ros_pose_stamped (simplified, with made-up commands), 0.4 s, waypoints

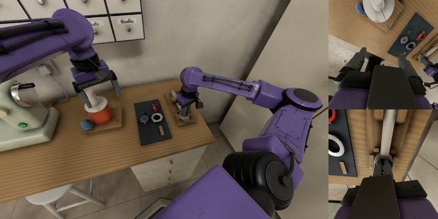R 411 -377 51, 0 0 -100, -2 -100 0, 9. L 516 -57 238, 0 0 -100, 0 -100 0, 94. Camera 115 -45 553, 55 -38 -75, -57 -82 0
right_pose: {position: {x: 0.4111, y: -0.3770, z: 0.0514}, orientation: {x: 1.000, y: -0.010, z: 0.001, w: 0.001}}
right_gripper: {position: 0.0089}
left_pose: {position: {x: 0.5160, y: -0.0573, z: 0.2379}, orientation: {x: -1.000, y: 0.000, z: 0.000, w: 0.000}}
left_gripper: {position: 0.0940}

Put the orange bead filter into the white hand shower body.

right_pose: {position: {x: 0.4112, y: -0.3771, z: 0.0558}, orientation: {x: 1.000, y: -0.010, z: 0.001, w: 0.001}}
right_gripper: {position: 0.0094}
left_pose: {position: {x: 0.5158, y: -0.0571, z: 0.2381}, orientation: {x: -1.000, y: 0.000, z: 0.000, w: 0.000}}
